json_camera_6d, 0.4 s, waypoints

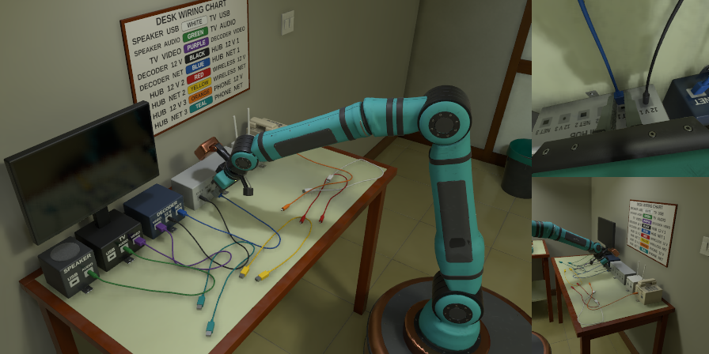R -155 50 1523, -44 54 72, -59 43 -68, 15. Base. Camera 915, 0 -84 -54
{"arm": {"position": [-0.155, 0.050, 1.523], "rotation": [0.680, 0.721, -0.130, -0.588, 0.432, -0.684], "gripper": 0.015}, "base": [0.000, 0.000, 0.000]}

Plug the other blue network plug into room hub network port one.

{"arm": {"position": [-0.165, 0.046, 1.528], "rotation": [0.681, 0.722, -0.125, -0.588, 0.438, -0.680], "gripper": 0.000}, "base": [0.000, 0.000, 0.000]}
